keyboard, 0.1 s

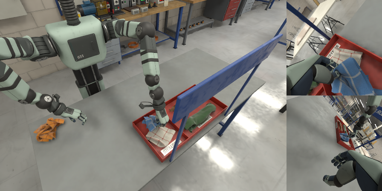R -362 669 459, -1 100 0, 100 1 4, 40, tips 12 13 104, 17 66 106, 4 65 105, -10 66 102. L 78 700 455, -15 97 18, -57 -23 79, 0, tips 14 -37 103, 25 -45 105, 4 -45 106, -11 -39 102. Base. Camera 770, -1 72 69, 100 1 0

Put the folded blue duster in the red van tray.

L> d2 f2 s3
